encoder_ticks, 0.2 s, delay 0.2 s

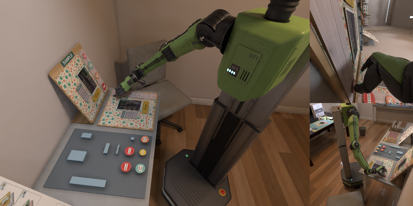R joints -22 50 37 58 -9, 291 -617 27, 69 -45 -57, 65 72 23, 29, tips 14 16 124, 15 77 125, 6 43 74, -10 40 66. Torso joints 805. Base. Camera 624 187 761, -46 -55 -69, -79 61 4
1796,2612,2474,2713,1949,29,14,16,124,15,77,125,6,43,74,-10,40,66,805,0,0,2048

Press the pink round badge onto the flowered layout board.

1818,2595,2449,2715,1942,29,16,17,124,15,77,125,6,43,73,-10,41,66,805,0,0,2048
